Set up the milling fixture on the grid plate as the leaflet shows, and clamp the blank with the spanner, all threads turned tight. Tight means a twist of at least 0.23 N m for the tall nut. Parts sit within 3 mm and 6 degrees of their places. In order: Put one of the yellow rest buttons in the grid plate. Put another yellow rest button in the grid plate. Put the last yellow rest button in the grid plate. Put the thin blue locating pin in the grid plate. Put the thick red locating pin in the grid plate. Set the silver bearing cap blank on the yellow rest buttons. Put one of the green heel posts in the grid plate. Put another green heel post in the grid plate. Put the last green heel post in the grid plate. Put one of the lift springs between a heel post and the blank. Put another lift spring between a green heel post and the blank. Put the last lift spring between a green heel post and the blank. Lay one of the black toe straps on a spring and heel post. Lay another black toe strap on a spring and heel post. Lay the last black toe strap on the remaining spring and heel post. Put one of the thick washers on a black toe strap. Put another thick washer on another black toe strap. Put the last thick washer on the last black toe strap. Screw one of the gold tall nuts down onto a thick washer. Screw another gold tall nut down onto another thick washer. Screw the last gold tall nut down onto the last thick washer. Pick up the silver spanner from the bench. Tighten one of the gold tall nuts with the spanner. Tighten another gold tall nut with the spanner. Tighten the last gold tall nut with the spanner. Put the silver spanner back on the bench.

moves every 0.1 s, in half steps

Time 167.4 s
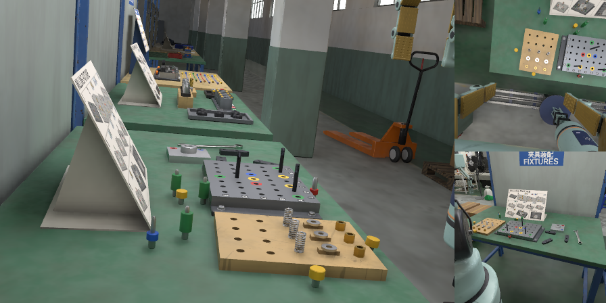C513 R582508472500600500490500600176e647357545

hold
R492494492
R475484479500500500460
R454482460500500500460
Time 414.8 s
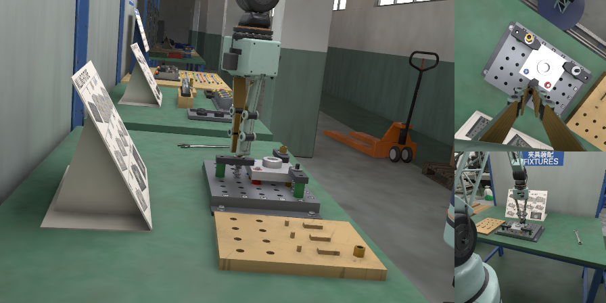C513 R515565554500600500551500414016e585387572

hold
hold
hold
hold
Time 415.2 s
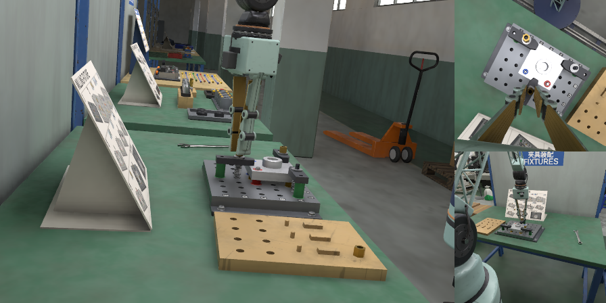C513 R515565554500600500546500411024e585387572

R502502500
hold
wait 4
R500502500
hold
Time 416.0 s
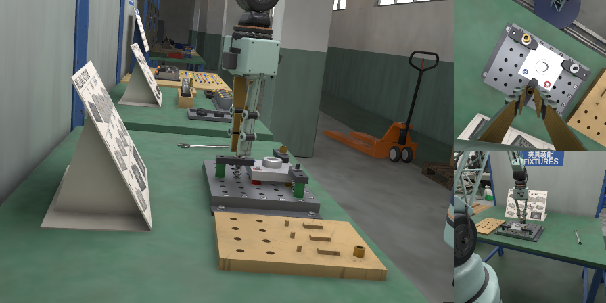C513 R515565554500600500546500411024e585387572

hold
hold
R500500500500480500500
R500500500500456500500
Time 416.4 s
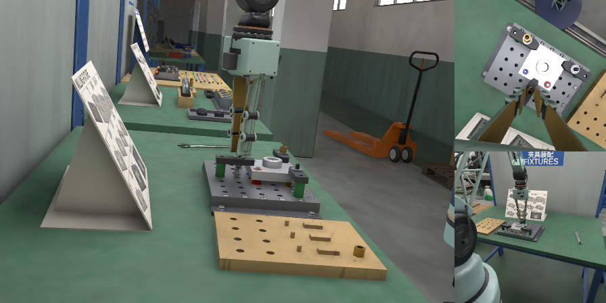C513 R515565554500600500551500414024e584387572

R500500500500438500500
R500500500500424500500
R500500500500420500500
R500500500500420500500
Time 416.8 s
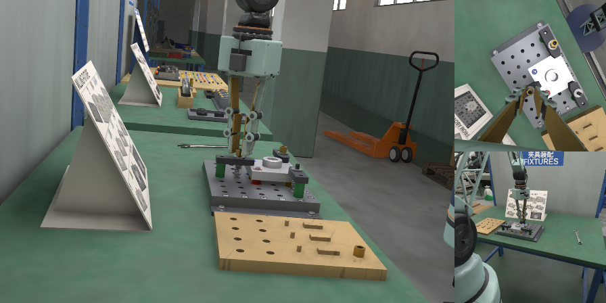C513 R515565554500600500584500446024e584387572

R500500500500420500500
R500500500500418500500
R500500500500418500500
R500498500500420500500
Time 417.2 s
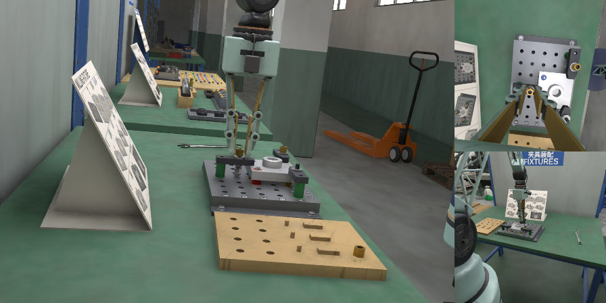C513 R515565554500600500600500506024e585387572

R500498500500420500500
R500500500500420500500
R500502500500420500500
R500500500500418500500
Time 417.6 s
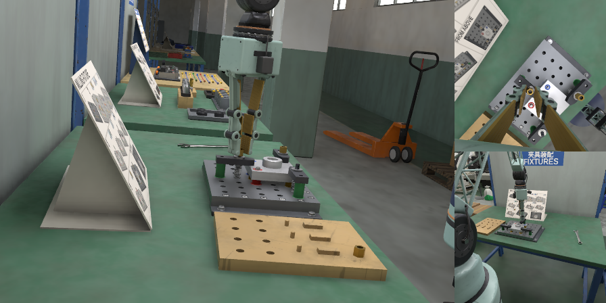C513 R515565554500600500578500562024e585387572

R500500500500418500500
R500500500500420500500
R500500500500420500500
R500500500500420500500
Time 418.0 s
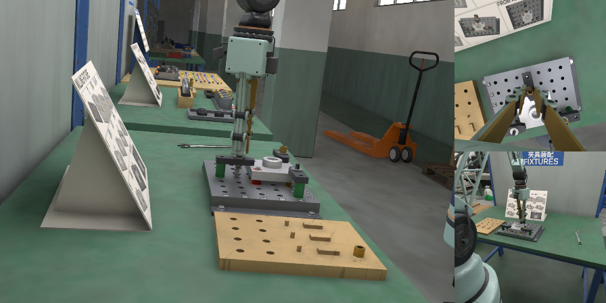C513 R515565554500600500519500598024e585387572

R500500500500418500500
R498500500500418500500
R500500500500420500500
R500500500500420500500
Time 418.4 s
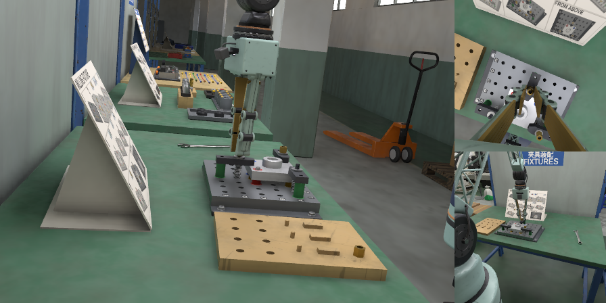C513 R515565554500600500465500594024e585387572

R500500500500420500500
R500500500500420500500
R500500500500418500500
R500500500500418500500
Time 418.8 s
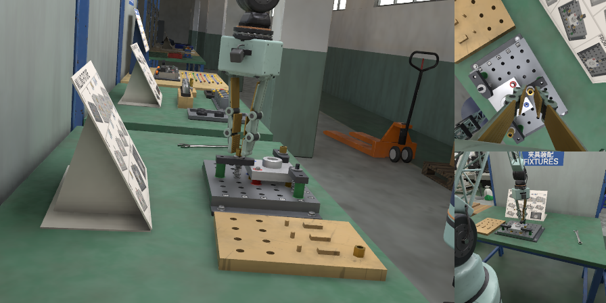C513 R515565554500600500417500556024e585387572

R500500500500420500500
R500500500500420500500
R500500500500420500500
R500500500500418500500
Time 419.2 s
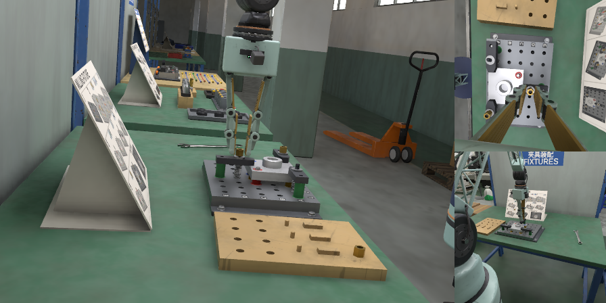C513 R515565554500600500401500489024e585387572

R500500500500418500500
R500500500500420500500
R500500500500422500500
R500500500500430500500
